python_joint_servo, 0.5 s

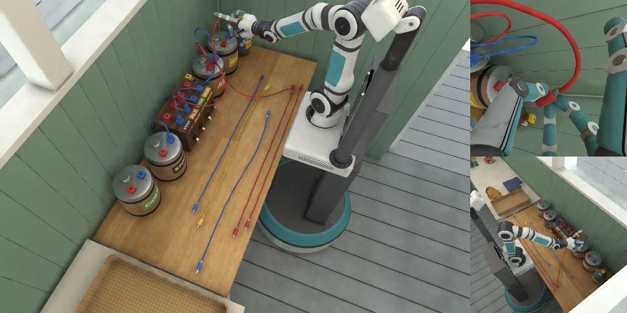R joints 28 -4 137 -21 -25 81, 582 -237 405, 90 -31 -31, -17 -90 40, 13, tips 0 -13 145, 99 -33 139, 7 13 145, -7 14 145, -112 -36 129. Torso joints 667. Base. Camera 65 958 1395, 20 -47 -86, -92 -38 0
arm.servo_j([0.496, -0.076, 2.387, -0.368, -0.443, 1.417])
arm.gripper.move(0.013)
arm.move_thumb(0.000, -0.013, 0.145)
arm.move_index(0.099, -0.033, 0.139)
arm.move_middle(0.007, 0.013, 0.145)
arm.move_ring(-0.007, 0.014, 0.145)
arm.move_little(-0.112, -0.036, 0.129)
torso.move(0.667)
base.move(0.000, 0.000, 0.000)

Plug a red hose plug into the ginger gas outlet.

arm.servo_j([0.587, 0.301, 2.280, -0.326, -0.906, 1.776])
arm.gripper.move(0.018)
arm.move_thumb(0.000, 0.020, 0.117)
arm.move_index(0.099, -0.032, 0.139)
arm.move_middle(-0.008, -0.014, 0.122)
arm.move_ring(0.007, -0.013, 0.124)
